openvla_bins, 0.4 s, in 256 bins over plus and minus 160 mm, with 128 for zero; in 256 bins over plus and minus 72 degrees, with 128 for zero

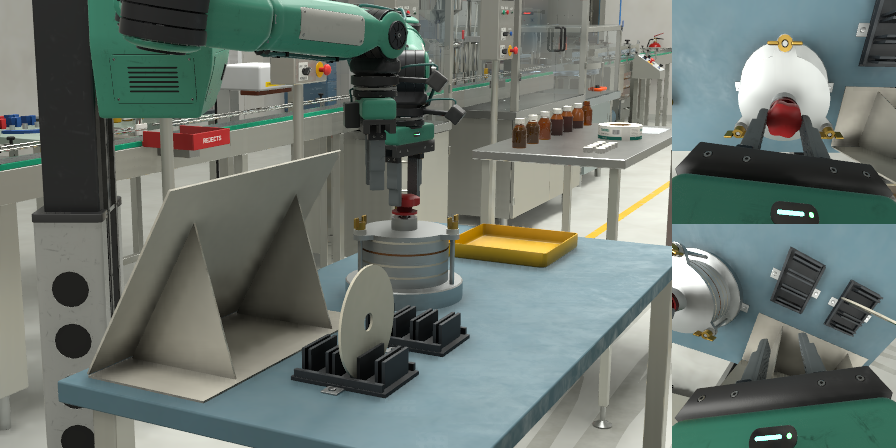R 57 -66 1519, 1 98 20, 8 20 -98, 39. L 115 -46 1741, 1 98 20, -63 16 -76, 43. Base. Camera 477, 0 -98 -20

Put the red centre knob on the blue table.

128 128 128 128 128 128 90 128 126 127 127 44 111 78 128 128 128
